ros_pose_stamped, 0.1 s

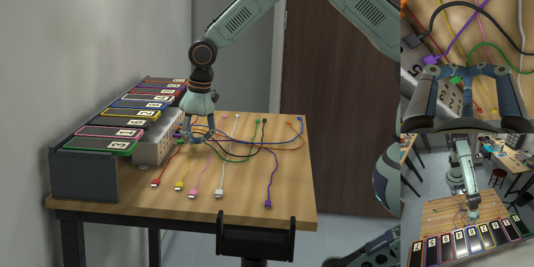R 542 28 27, 11 0 -99, -59 81 -7, 1, tips 0 -8 133, 8 4 133, -7 5 133. Base. Camera 321 1302 474, 15 -94 -31, -99 -16 1
pose: {position: {x: 0.5419, y: 0.0275, z: 0.0270}, orientation: {x: -0.312, y: 0.949, z: -0.018, w: 0.051}}
gripper: {position: 0.0005}
thumb: {thumb_x: 0.0000, thumb_y: -0.0077, thumb_z: 0.1330}
index: {index_x: 0.0077, index_y: 0.0042, index_z: 0.1327}
middle: {middle_x: -0.0066, middle_y: 0.0051, middle_z: 0.1335}
base: {forward: 0.0000, left: 0.0000, turn_left: 0.000}

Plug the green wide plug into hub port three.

pose: {position: {x: 0.5462, y: 0.0317, z: 0.0270}, orientation: {x: -0.308, y: 0.950, z: -0.018, w: 0.051}}
gripper: {position: 0.0000}
thumb: {thumb_x: 0.0000, thumb_y: 0.0009, thumb_z: 0.1265}
index: {index_x: -0.0023, index_y: -0.0017, index_z: 0.1247}
middle: {middle_x: 0.0045, middle_y: -0.0030, middle_z: 0.1240}
base: {forward: 0.0003, left: 0.0000, turn_left: 0.000}
